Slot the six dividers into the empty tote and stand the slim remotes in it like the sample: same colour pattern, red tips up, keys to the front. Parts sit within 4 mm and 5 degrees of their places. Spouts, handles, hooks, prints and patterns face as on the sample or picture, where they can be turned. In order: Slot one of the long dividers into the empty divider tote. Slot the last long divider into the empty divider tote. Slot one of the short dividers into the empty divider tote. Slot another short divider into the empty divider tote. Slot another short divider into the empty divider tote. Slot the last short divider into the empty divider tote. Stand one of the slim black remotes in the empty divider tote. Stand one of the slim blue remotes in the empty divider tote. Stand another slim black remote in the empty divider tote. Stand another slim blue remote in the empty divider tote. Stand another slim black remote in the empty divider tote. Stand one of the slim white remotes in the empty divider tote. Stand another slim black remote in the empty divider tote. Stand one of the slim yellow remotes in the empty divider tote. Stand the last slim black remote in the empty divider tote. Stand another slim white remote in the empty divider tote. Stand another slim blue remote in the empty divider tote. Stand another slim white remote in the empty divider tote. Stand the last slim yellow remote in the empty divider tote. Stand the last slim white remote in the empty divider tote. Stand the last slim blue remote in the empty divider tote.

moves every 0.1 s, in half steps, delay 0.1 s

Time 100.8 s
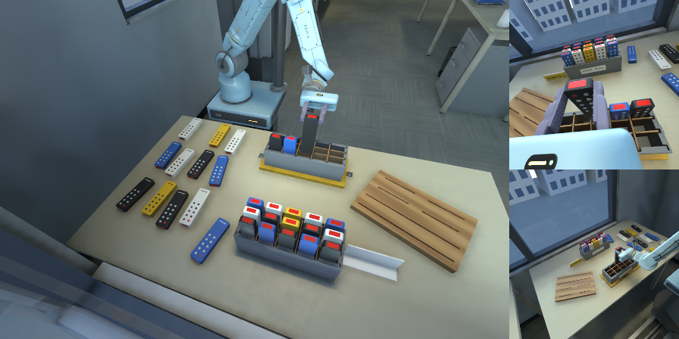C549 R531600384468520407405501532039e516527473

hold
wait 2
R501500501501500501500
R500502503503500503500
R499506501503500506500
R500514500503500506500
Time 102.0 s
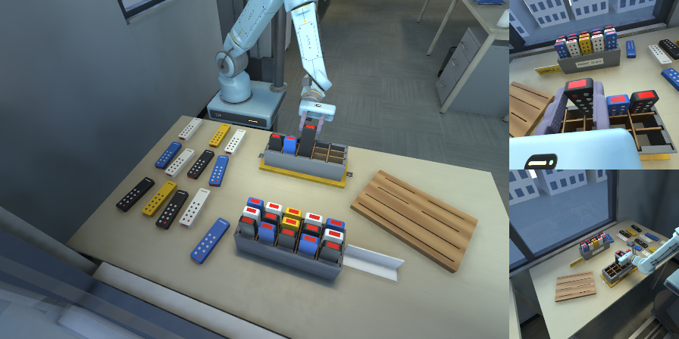C549 R531610384468521408405497532039e520532470

R500556500
R500546500
R500534500
R500520500
R500508500
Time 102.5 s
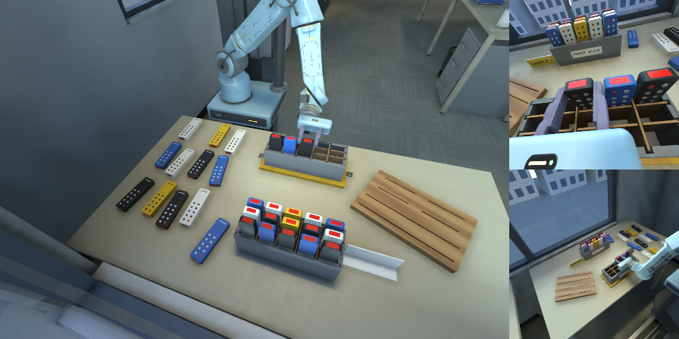C549 R531622384468521408405497532039e527540465

hold
R500502500
hold
hold
R500500500500500500500
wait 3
R500500500500500500511
hold
hold
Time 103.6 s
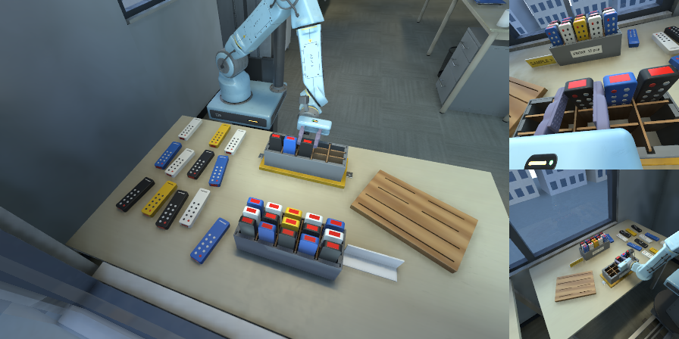C549 R530622384468521408405497532041e528540464

hold
R500498500
R501492501
R501480501501500501500
R501462504
